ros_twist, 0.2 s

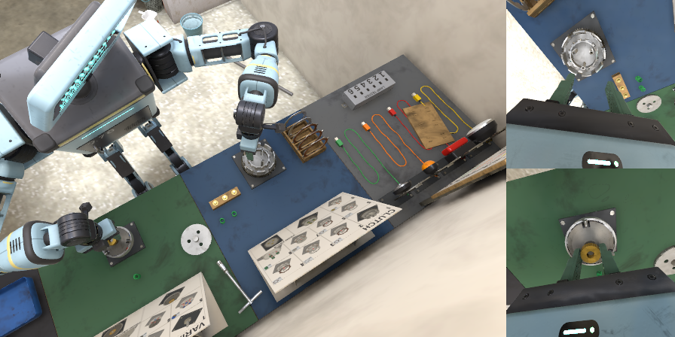R 389 -222 92, 0 0 -100, 8 100 0, 33. L 448 325 182, 1 1 -100, 64 -77 0, 58. Base. Camera 787 72 1053, -30 22 -93, 62 79 -1

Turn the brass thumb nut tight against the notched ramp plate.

right_twist: {linear: {x: 0.000, y: 0.000, z: 0.000}, angular: {x: -0.01, y: -0.02, z: -2.05}}
right_gripper: {position: 0.000}
left_twist: {linear: {x: 0.000, y: 0.000, z: 0.000}, angular: {x: 0.00, y: 0.00, z: 0.00}}
left_gripper: {position: 0.058}
cmd_vel: {linear: {x: 0.000, y: 0.000}, angular: {z: 0.00}}
